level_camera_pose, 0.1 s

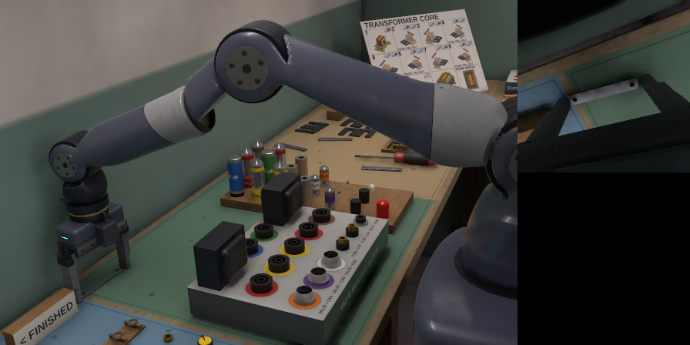R -306 517 853, -1 100 0, 51 0 86, 106. Base. Camera 1329, -2 37 93, 100 7 0
R424629463499600500551500586106 B500500500

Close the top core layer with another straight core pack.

R424629464499600500551501586086
